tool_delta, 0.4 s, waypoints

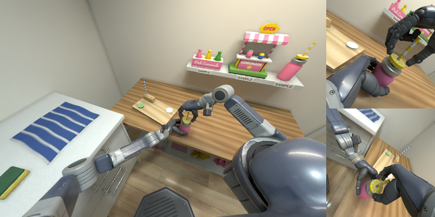R 134 488 385, -2 100 -4, -86 0 50, 47, tips 15 14 124, 24 75 126, 6 76 125, -10 43 56, -22 41 51. L 137 583 381, 94 35 0, 0 0 -100, 64, tips 16 -7 124, 21 -86 125, 4 -87 125, -12 -86 122, -28 -83 109. Base. Head -19 47. Camera 639, 0 73 68, 100 0 0

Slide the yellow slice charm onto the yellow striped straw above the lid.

R504500436500500500515t500494500i500510500m500509500r500497505l501498505 L501500498500500500530t500515500i500485500m500486500r500486500l500483495 B500500500
